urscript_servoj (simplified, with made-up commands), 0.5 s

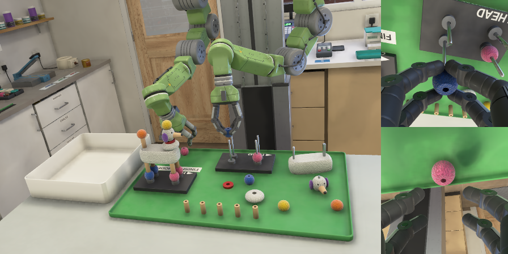R joints 7 -34 89 29 118 151 -150, 319 -223 69, -50 8 -86, -17 -99 0, 43, tips 19 -30 146, 18 29 147, -18 30 147, -18 -29 146. L joints -41 -23 58 81 37 -133 6, 409 -23 145, 26 4 -97, -16 99 0, 0, tips 20 8 145, 18 -8 145, -18 -9 145, -18 11 146. Torso joints 836. Base. Camera 1462 265 647, -85 -34 -40, -31 94 -15
right: servoj([0.1242, -0.5888, 1.5459, 0.5076, 2.0658, 2.6390, -2.6211])
right: rq_move(168)
right: set_thumb([0.019, -0.030, 0.146])
right: set_index([0.018, 0.029, 0.147])
right: set_middle([-0.018, 0.030, 0.147])
right: set_ring([-0.018, -0.029, 0.146])
left: servoj([-0.7200, -0.4075, 1.0146, 1.4057, 0.6451, -2.3229, 0.0971])
left: rq_move(255)
left: set_thumb([0.020, 0.008, 0.145])
left: set_index([0.018, -0.008, 0.145])
left: set_middle([-0.018, -0.009, 0.145])
left: set_ring([-0.018, 0.011, 0.146])
set_torso([0.836])
set_base([0.000, 0.000, 0.0000])

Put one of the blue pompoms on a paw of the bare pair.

right: servoj([0.1245, -0.5896, 1.5463, 0.5088, 2.0664, 2.6393, -2.6204])
right: rq_move(167)
right: set_index([0.018, 0.030, 0.147])
left: servoj([-0.7249, -0.4002, 0.9807, 1.4038, 0.6147, -2.2764, 0.0768])
left: set_thumb([0.019, -0.002, 0.140])
left: set_index([0.018, 0.009, 0.136])
left: set_middle([-0.018, 0.006, 0.138])
left: set_ring([-0.018, -0.007, 0.137])
